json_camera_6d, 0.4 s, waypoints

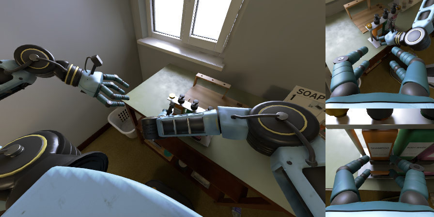R 59 47 573, 44 -8 90, 82 44 -36, 42, tips 18 -29 131, 19 29 131, -19 29 131, -19 -29 131. L -147 -53 412, 75 28 60, 22 75 -63, 49, tips 18 33 131, 19 -32 131, -19 -33 131, -19 33 131. Base. Camera 535, 0 -64 -77
{"right": {"position": [0.059, 0.047, 0.573], "rotation": [0.364, -0.896, -0.255, 0.822, 0.438, -0.364], "gripper": 0.042, "thumb": [0.018, -0.029, 0.131], "index": [0.019, 0.029, 0.131], "middle": [-0.019, 0.029, 0.131], "ring": [-0.019, -0.029, 0.131]}, "left": {"position": [-0.147, -0.053, 0.412], "rotation": [0.625, -0.600, -0.500, 0.216, 0.748, -0.628], "gripper": 0.049, "thumb": [0.018, 0.033, 0.131], "index": [0.019, -0.032, 0.131], "middle": [-0.019, -0.033, 0.131], "ring": [-0.019, 0.033, 0.131]}, "base": [0.000, 0.000, 0.000]}

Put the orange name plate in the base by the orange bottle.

{"right": {"position": [0.059, 0.053, 0.581], "rotation": [0.363, -0.897, -0.253, 0.824, 0.435, -0.362], "gripper": 0.041, "thumb": [0.018, -0.029, 0.131], "index": [0.019, 0.028, 0.131], "middle": [-0.019, 0.022, 0.131], "ring": [-0.019, -0.022, 0.130]}, "left": {"position": [-0.147, -0.053, 0.412], "rotation": [0.625, -0.600, -0.500, 0.216, 0.748, -0.628], "gripper": 0.050, "thumb": [0.018, 0.033, 0.130], "index": [0.019, -0.034, 0.130], "middle": [-0.019, -0.034, 0.131], "ring": [-0.019, 0.033, 0.131]}, "base": [0.000, 0.000, 0.000]}
